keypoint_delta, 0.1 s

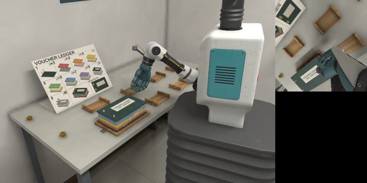R -37 524 1096, -55 50 -67, 10 84 53, 16, tips 15 31 124, 21 62 126, 4 62 126, -13 63 121, -27 65 109. Base. Camera 651, -1 45 89, 100 2 0

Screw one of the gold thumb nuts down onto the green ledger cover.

R451494513520515494502512512t500499500i500500500m500500500r500501500l500500500 B500500500
